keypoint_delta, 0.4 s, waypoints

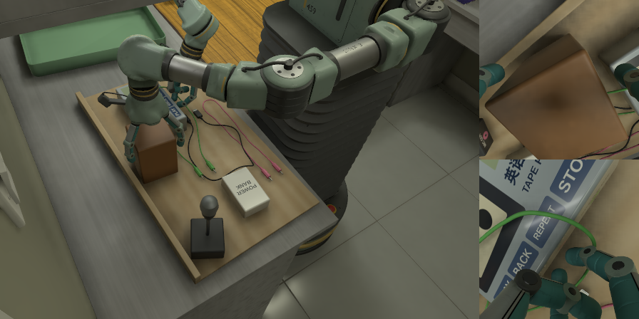R -117 748 789, -29 93 -21, 75 36 55, 24, tips 0 28 102, 14 8 146, -14 8 146. L -147 679 575, 0 100 0, -48 0 88, 121, tips 0 69 146, 59 -34 147, -59 -34 147. Base. Camera 1578, 8 79 61, 100 -10 0

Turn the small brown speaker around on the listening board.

R494501496504501503498498497t500500500i500500500m500500500 L500500500509500483491500517t500486500i491505499m509505499 B500500500
